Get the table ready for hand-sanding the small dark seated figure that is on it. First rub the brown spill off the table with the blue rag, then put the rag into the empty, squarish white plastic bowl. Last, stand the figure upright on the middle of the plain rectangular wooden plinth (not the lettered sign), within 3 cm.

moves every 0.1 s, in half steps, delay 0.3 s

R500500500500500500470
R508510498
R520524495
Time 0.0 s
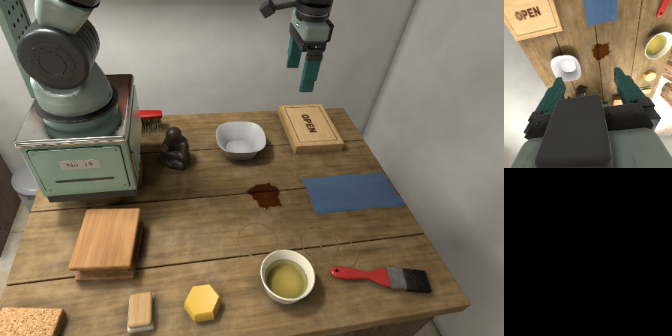C544 R532594417500600500518500402094e460499406

R533540490
R548554486
R558568485
R564572484
R566576483
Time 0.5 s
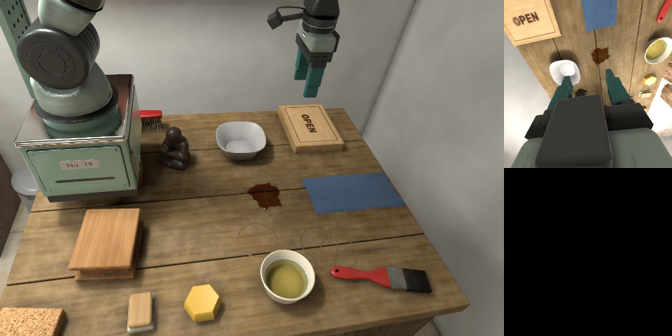C544 R538600415500600500518500402064e465502406

R568578482
R566578483
R565576481
R563580482
R558584485
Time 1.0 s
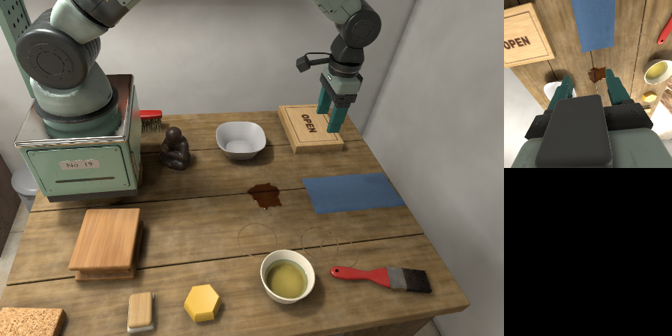C544 R555620411499600500518500402064e484518406

R550588487
R546592487
R536596491
R528598493
R519588496
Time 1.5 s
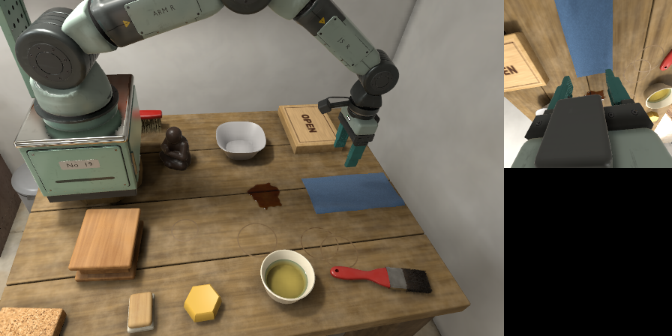C544 R570643406499600500518500402064e499541404

R511574498
R506554499
R502540499
R502520499
hold
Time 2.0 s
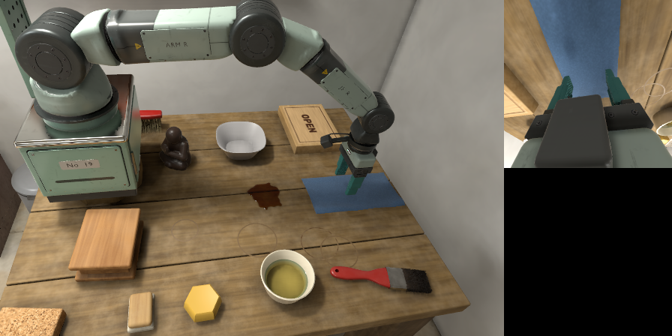C544 R576666405500600500518500402064e506564403

hold
R498500501
R498504501
R500508500
R500510500
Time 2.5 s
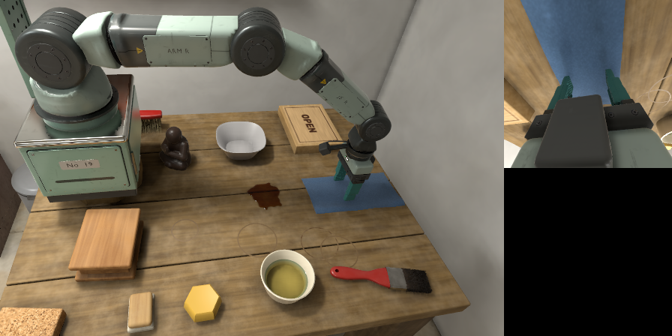C544 R576670405500600500518500402064e506569403

R500512500
R500512500
R500512500
R501510502
R500512500
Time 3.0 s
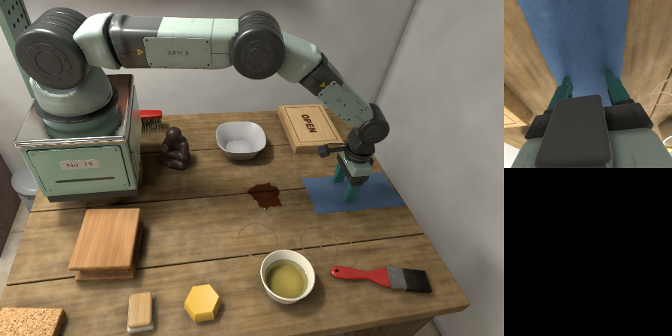C544 R576672405500600500518500402064e506571403

R500500500
hold
hold
hold
hold
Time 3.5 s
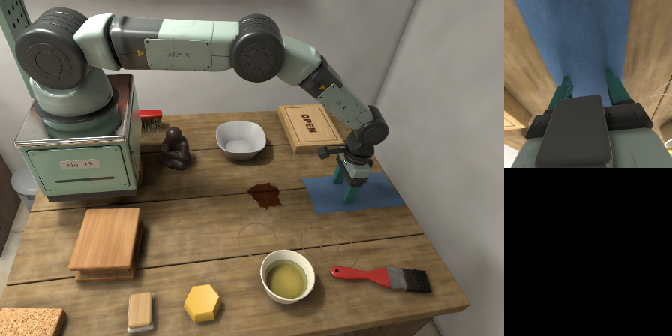C544 R576673405500600500518500402064e507572403

hold
R500502500
R500504500500500500495
hold
hold
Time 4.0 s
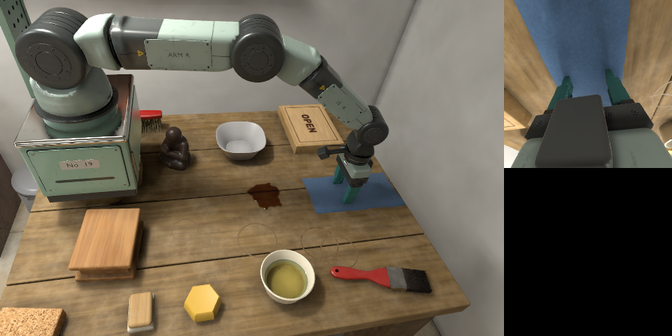C544 R576673405500600500518500402064e507572403

R498504501500500500495
hold
R498504501500500500495
hold
R499504498500500500495
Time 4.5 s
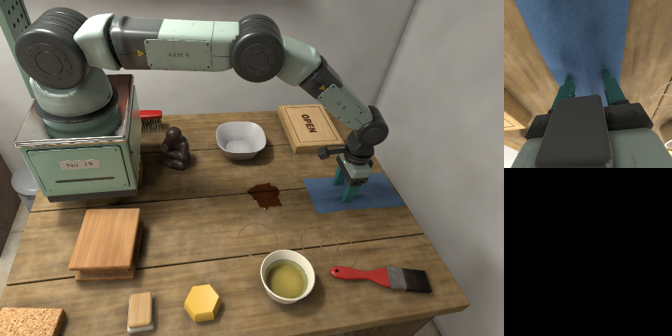C544 R576673405500600500518500402054e507572403

hold
R500504500500500500495
hold
R498504501500500500495
hold
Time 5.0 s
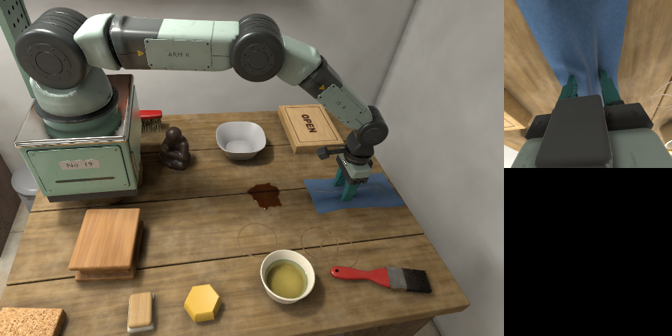C544 R576673405501600500518500402040e507572403

R497504499501500502495
hold
R500504500498500501495
hold
R498504501500500500495
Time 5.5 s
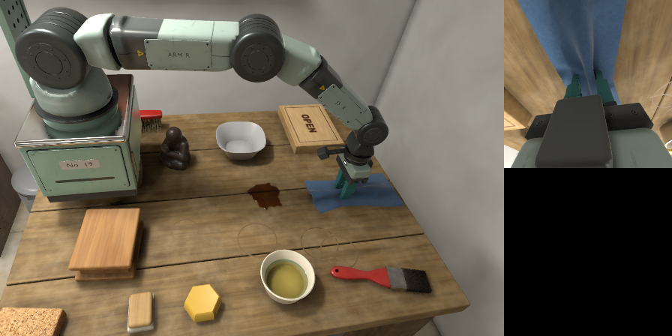C544 R576673405500600500518500402030e507572403

hold
R499504498500500500495
hold
R497504499500500500495
hold
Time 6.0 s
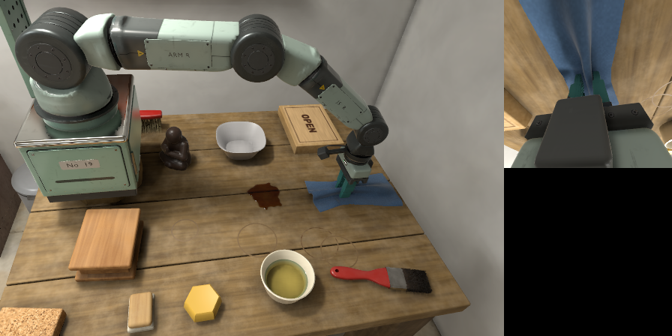C544 R576673405500600500518500402016e507572403

R498504501500500500497
hold
R500504500501500502497
hold
hold
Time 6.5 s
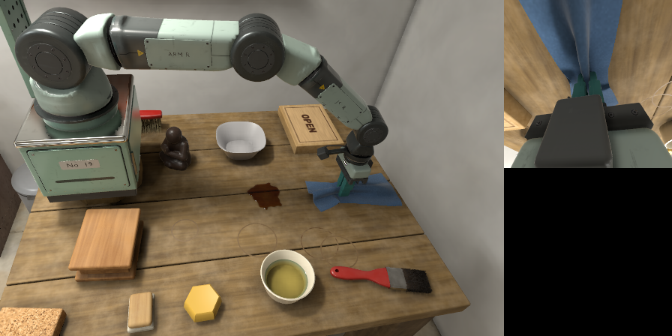C544 R576673405501600500518500402009e507572403

R498504501
hold
hold
R498484501
R498462501
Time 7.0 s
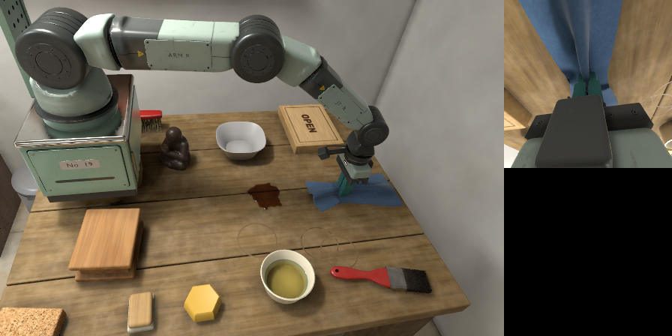C544 R576673405500600500518500402008e507573403

R500434500
R497416499
R487404498
R470408496
R449416495
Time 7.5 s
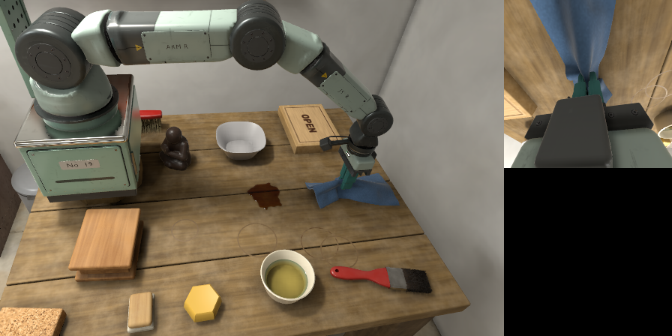C544 R576663405500600500518500402008e506566403

R426434492
R409456490
R401476488
R396492488
R395500486
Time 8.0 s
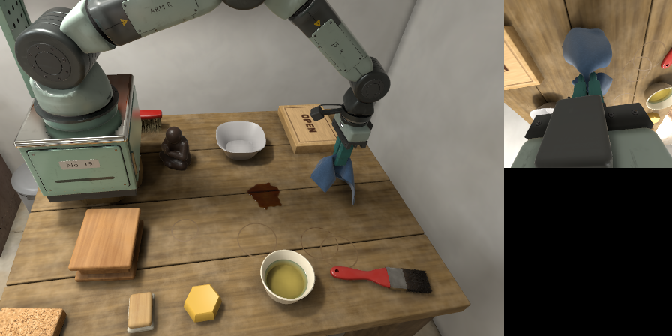C544 R563642403500600500518500402008e498539402

R396514488
R403528489
R416552491
R435572491
R458586494
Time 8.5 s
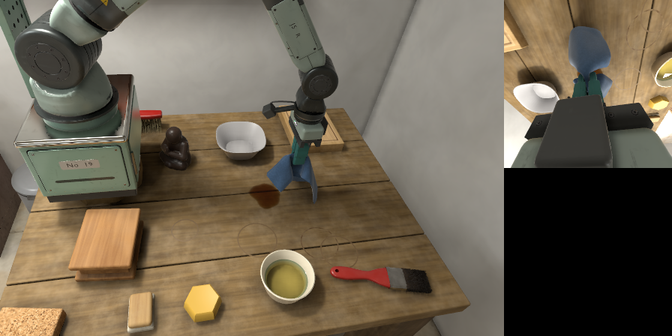C544 R535642400500600500518500402008e486520400

R476590498
R490580499
R497562499
R500544500
R500528500499500498500
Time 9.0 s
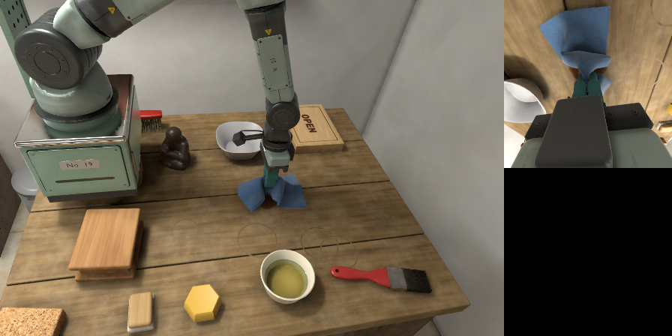C544 R522663399500600500518500402008e491527399

R500512500
hold
hold
R500502500
hold
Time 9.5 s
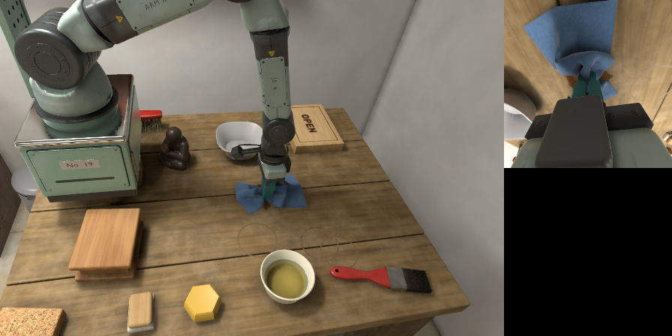C544 R522671399501600500518500402008e496535399

R499502498
R496502493
R497504488
R508504482
R521504484
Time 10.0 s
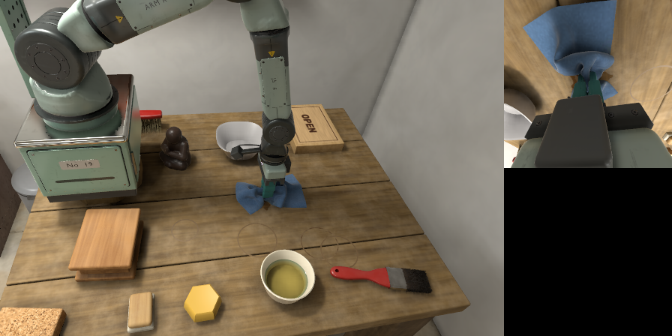C544 R522672398501600500518500402008e496535399

R533502502
R538502522
R526502545
R503504558
R475504553
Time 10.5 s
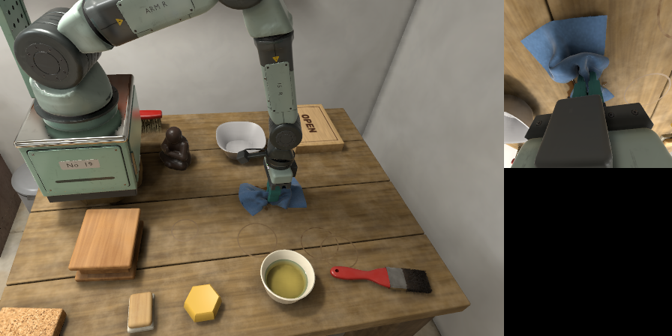C544 R527672396500600500518500402008e497537397

R455504538
R441504513
R439504487
R447504464
R458504448
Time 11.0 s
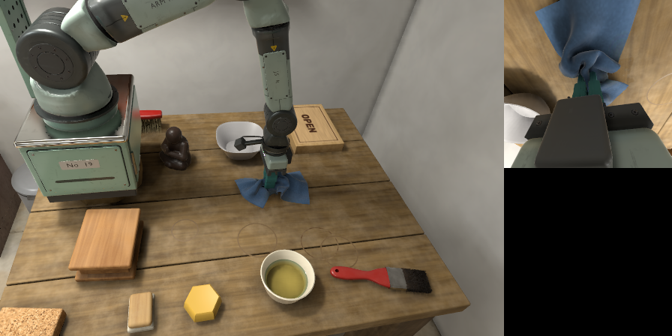C544 R523673408501600500518499402008e497537407

R479504436
R502506432
R527506438
R546504451
R557504472
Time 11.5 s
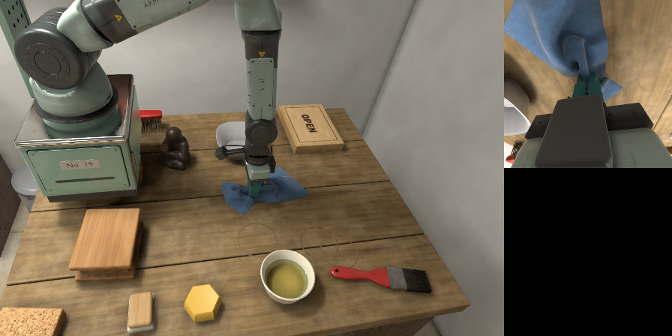C544 R513673397501600500518500402008e495534399

R564506491
R565504516
R556504537
R534506554
R514506564
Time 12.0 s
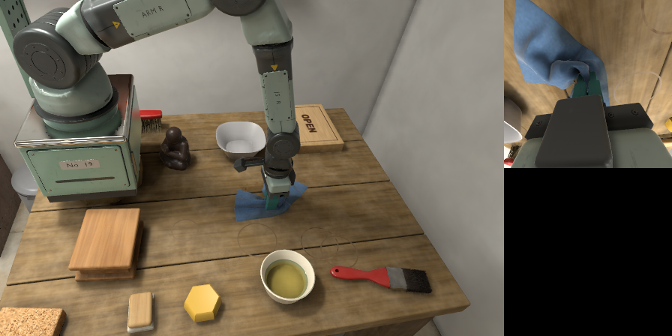C544 R526673390500600500518500402008e496538391

R488506564
R468506560
R449506541
R438506520
R434506497
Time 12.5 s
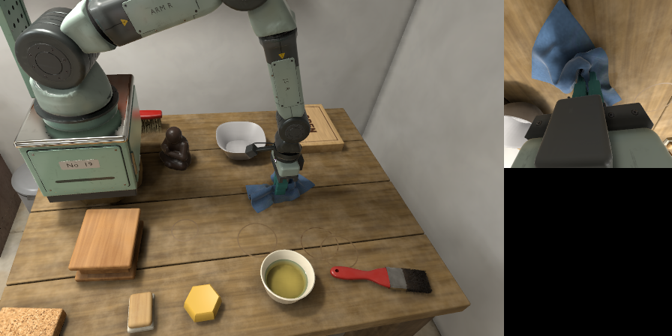C544 R530673404501600499518499402008e498540402

R437506474
R450506453
R468506440
R495506436
R522506441
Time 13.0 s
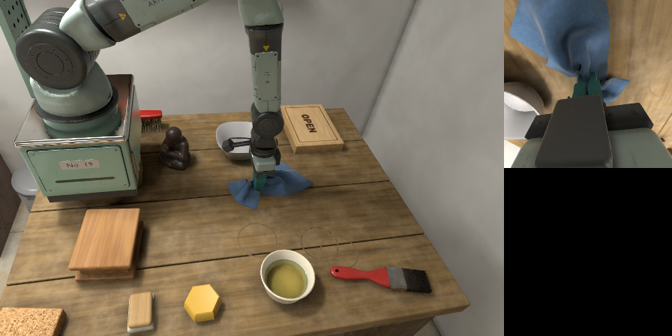C544 R516673405501600500518500402008e496535405

R546506455
R559506478
R557504507
R545504530
R520506539
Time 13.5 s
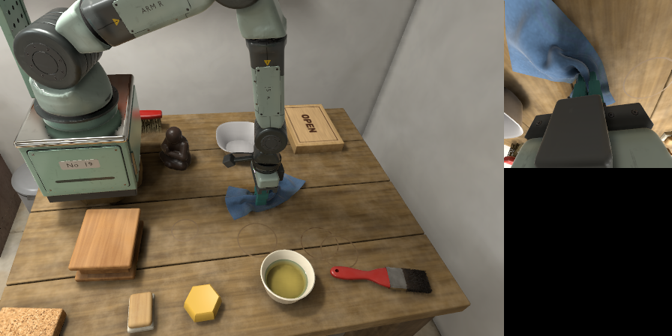C544 R520673392500600500518500402008e496536393

R501506538
R494506522
hold
hold
hold
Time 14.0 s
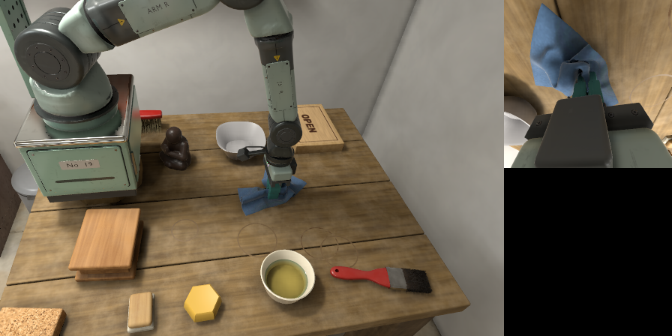C544 R526673399501600500518500402008e497538399

R499484503
R498464504
R500440500
R500420500
R500406500
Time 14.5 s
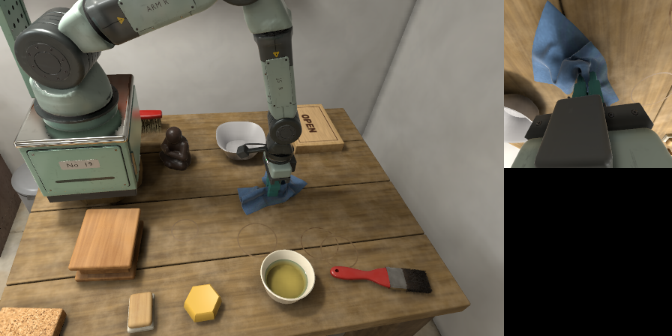C544 R526670400501600500518500402008e497537400

R499400503
R493400508
R488402519
R473414534
R464422550501500502500
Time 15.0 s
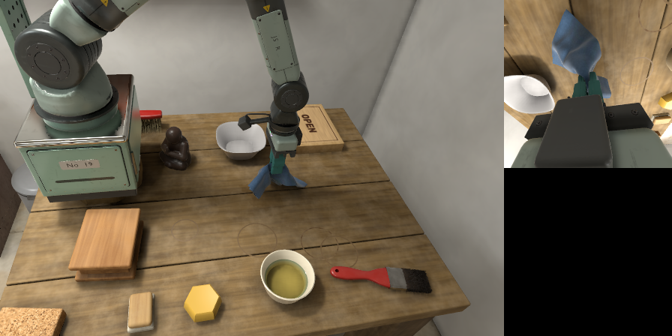C544 R526647401501600500518500402008e486520400

R454444564
R446462575
R442480580
R441492582
R439500583
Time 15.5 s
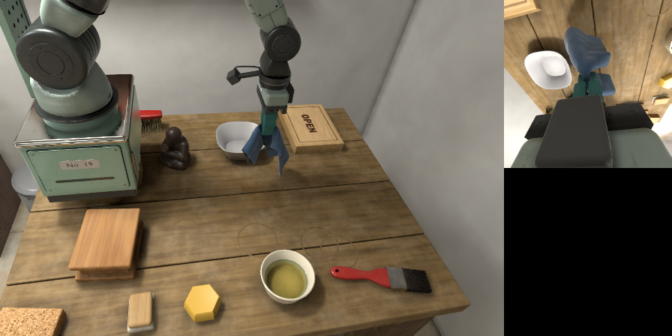C544 R517628413500600500518500402008e469505405

R441502582
R449502571
R459502558
R468502541501500502500
R479500528
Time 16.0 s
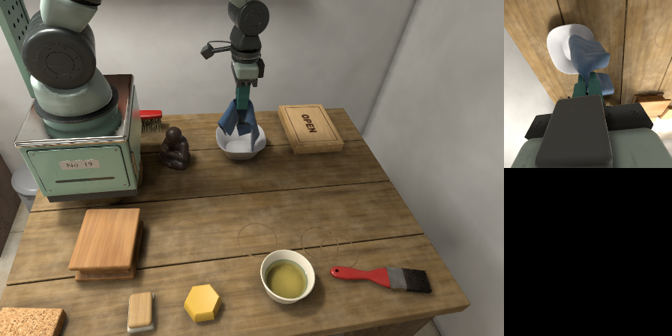C544 R501626435500600500518500402008e459500416

R490500515
hold
hold
R500500500
hold
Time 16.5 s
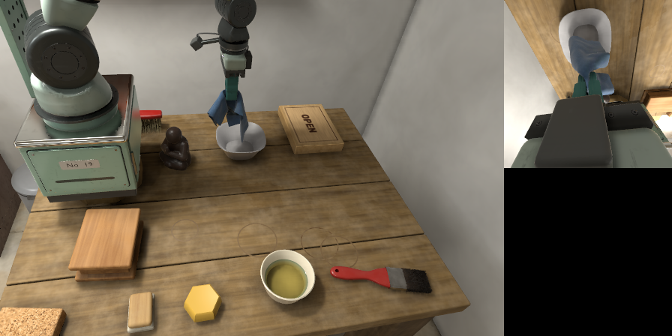C544 R495626443500600500518500402008e456499422

hold
hold
hold
hold
hold
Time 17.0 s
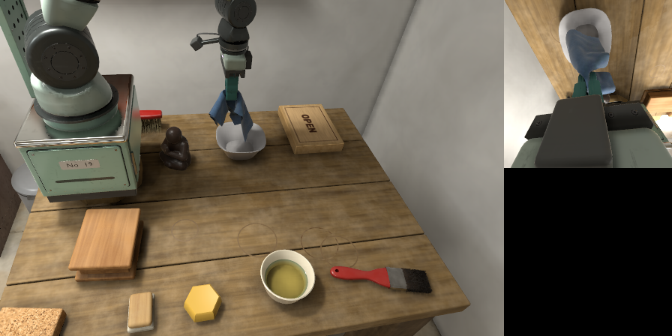C544 R495626443500600500518500402008e456499421

hold
hold
hold
hold
hold
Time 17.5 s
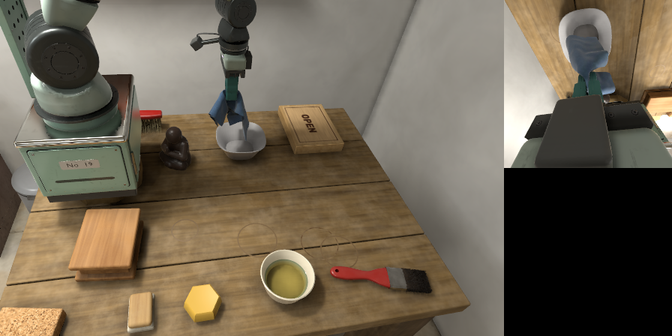C544 R495626443500600500518500402008e456499421

hold
hold
hold
hold
hold
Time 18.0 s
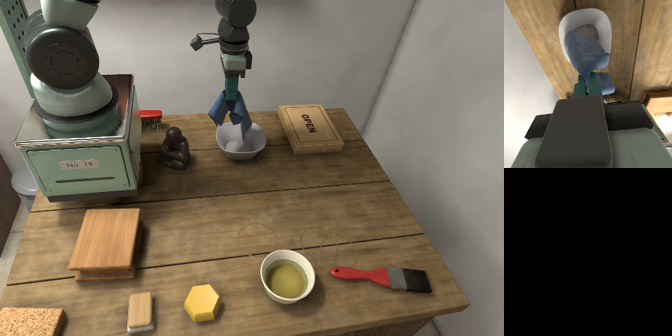C544 R495626443500600500518500402008e456499421

hold
hold
hold
hold
hold
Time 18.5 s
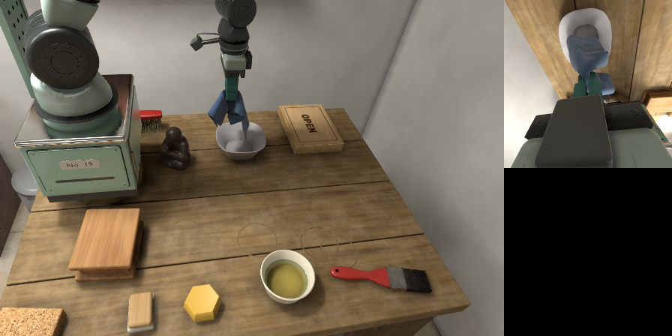C544 R495626443500600500518500402008e456499421

hold
hold
hold
hold
hold
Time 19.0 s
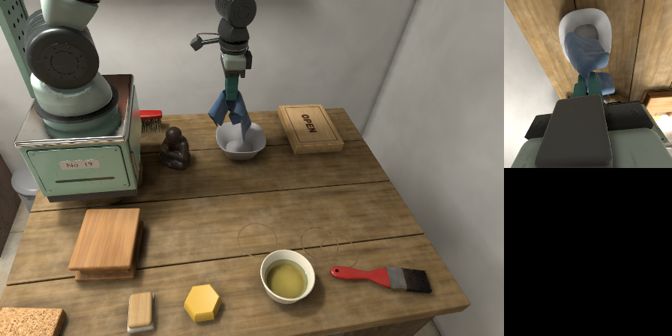C544 R495626443500600500518500402008e456499421

hold
hold
hold
hold
hold
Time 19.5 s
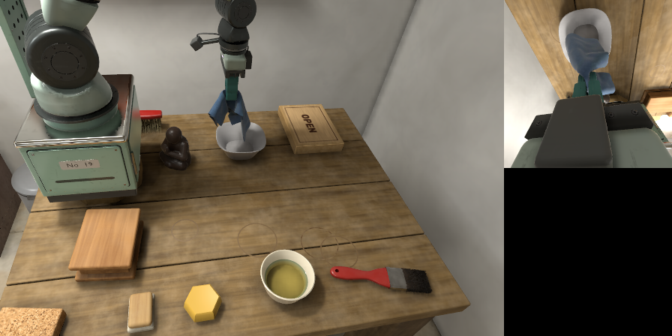C544 R495626443500600500518500402008e456499421

hold
hold
hold
hold
hold
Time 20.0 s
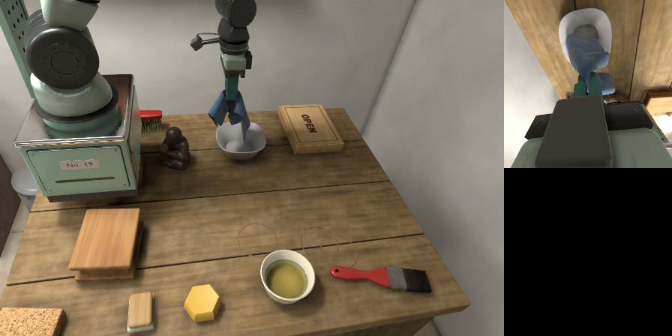C544 R495626443500600500518500402008e456499421

hold
hold
hold
hold
hold
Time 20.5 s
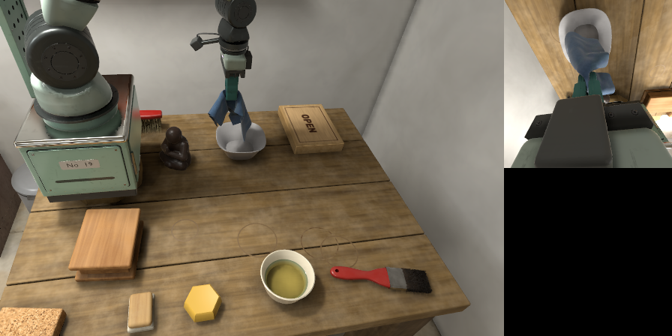C544 R495626443500600500518500402008e456499421

hold
hold
hold
hold
hold
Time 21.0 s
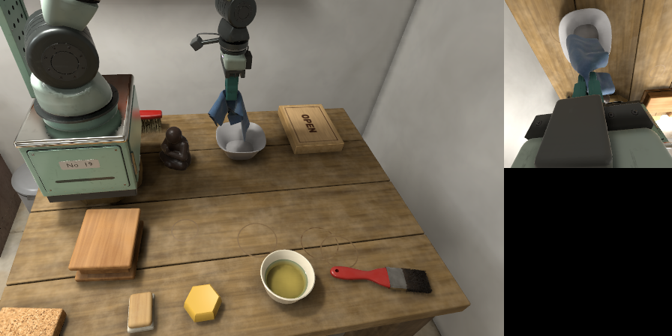C544 R495626443500600500518500402008e456499421

hold
hold
hold
hold
hold
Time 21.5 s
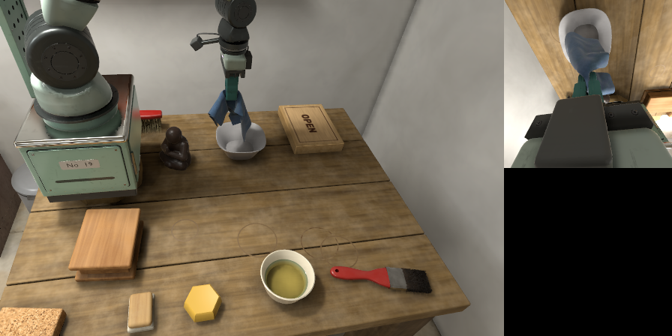C544 R495626443500600500518500402008e456499421

hold
hold
hold
hold
R500520500
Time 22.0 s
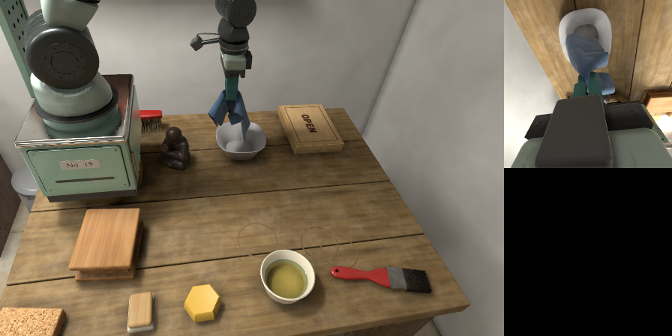C544 R495626443500600500518500402008e456499421

R501542502
R505564504
R510574506
R519578505
R529576506
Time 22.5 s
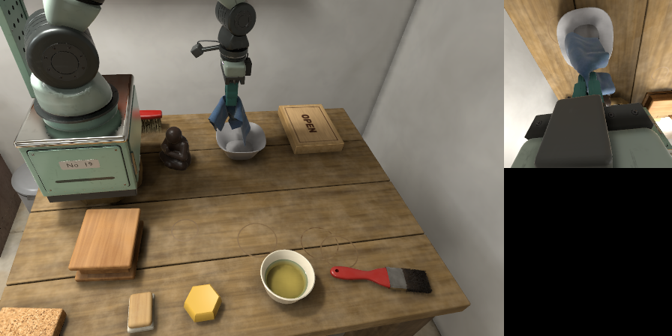C544 R495632443499600500518500402008e459502423

R538572506
R542568508
R534568506
R524564505
R513552502
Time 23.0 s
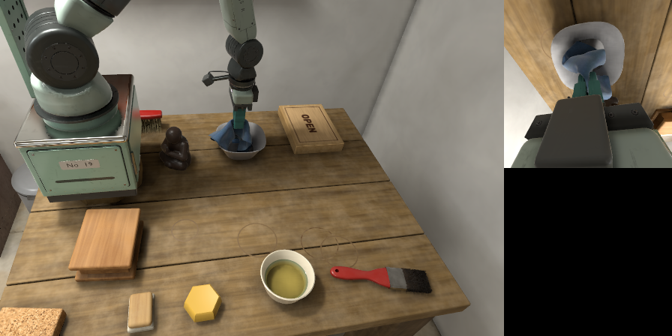C544 R502653445499600500518500402008e475516431

R505534501501500497532
R502518499
hold
R500500500
hold
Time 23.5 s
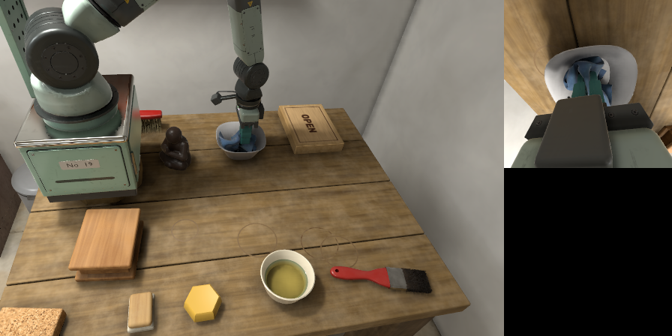C544 R507666446500600500518500402017e485529434

hold
hold
hold
hold
hold
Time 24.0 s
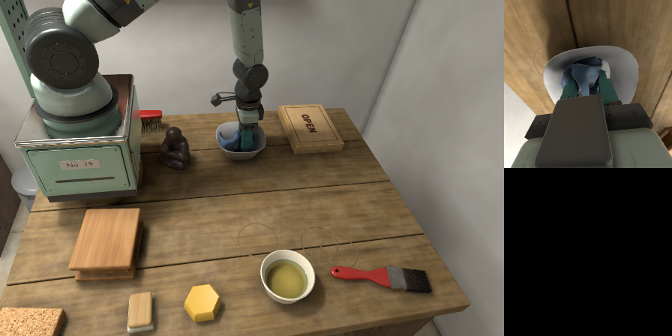C544 R507667446500600500518500402040e485530435

hold
hold
hold
hold
hold
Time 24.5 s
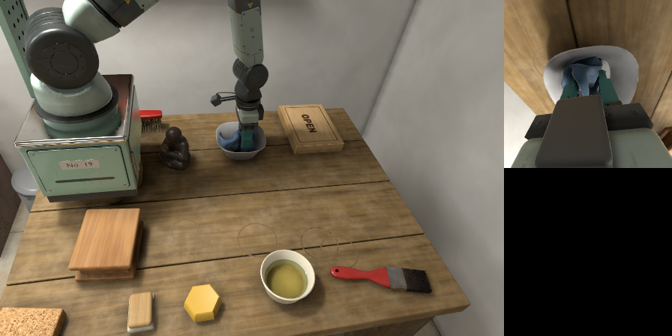C544 R507667446500600500518500402040e485530435

hold
hold
hold
hold
hold
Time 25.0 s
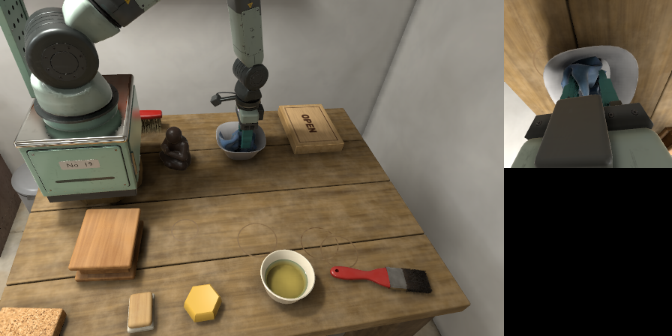C544 R507667446500600500518500402040e485530435

hold
hold
hold
hold
hold
